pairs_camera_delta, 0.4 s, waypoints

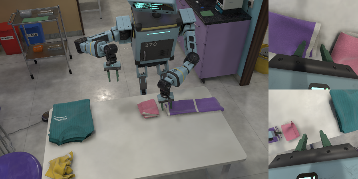R -141 -66 1777, 7 94 32, -100 8 -2, 44. L 238 134 1907, 16 78 60, -98 18 3, 50. Base. Camera 2172, -5 -76 -65

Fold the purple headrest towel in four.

R: position x=+0 y=+0 z=+0 | L: position x=+5 y=+2 z=+2 grip=-15 | base forward=+0 left=+0 turn_left=+0.0
